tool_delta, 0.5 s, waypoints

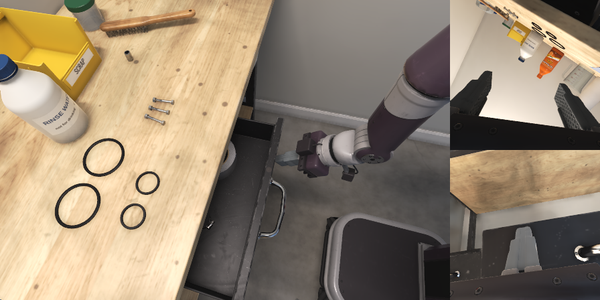R 103 613 270, -66 73 19, -27 0 -96, 0. L 26 368 -71, -68 7 73, -65 39 -65, 94. Camera 639, -7 89 44, 100 7 0

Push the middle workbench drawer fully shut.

R419499576500470500500 L500500500500500500500
